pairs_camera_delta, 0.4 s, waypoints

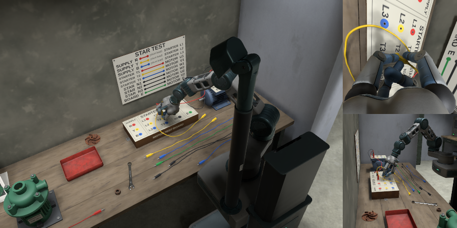R -41 -1 1717, -36 44 82, 9 -86 50, 0, tips 0 -17 158, 23 0 161, 0 -23 98, 2 0 145. Base. Camera 2006, -7 -74 -67

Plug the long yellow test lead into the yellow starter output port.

position x=+1 y=+4 z=+7 rotation rx=+0.1 ry=-0.1 rz=+0.0 grip=+1 thumb thumb_x=+0 thumb_y=+0 thumb_z=+0 index index_x=-17 index_y=+0 index_z=-8 middle middle_x=+0 middle_y=-1 middle_z=+0 ring ring_x=+7 ring_y=+0 ring_z=-5 | base forward=+0 left=+0 turn_left=+0.0
